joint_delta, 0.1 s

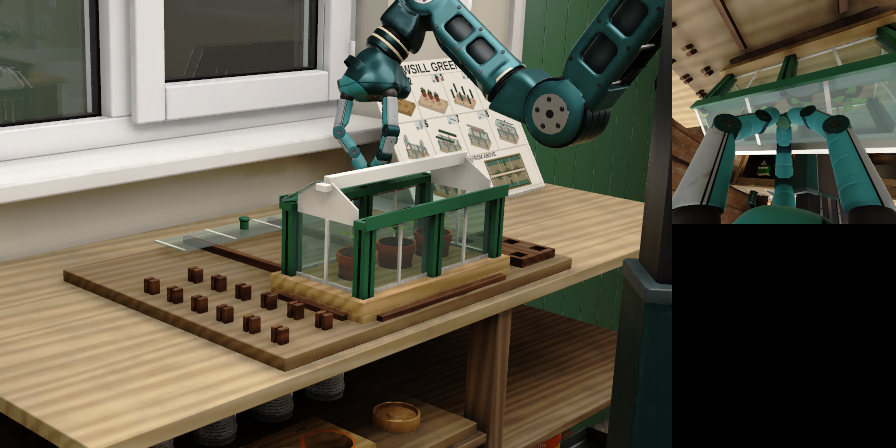R joints -51 27 100 36 -98 162, 272 396 1083, -30 0 -95, 0 -100 0, 10, tips 0 -15 152, 11 7 152, -10 6 151. Torso joints 832. Base. Camera -1211 400 1380, 97 3 -25, 4 -100 3

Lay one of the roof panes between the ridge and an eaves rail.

R500500499500500500501t500499500i501501500m499501500 B500500500
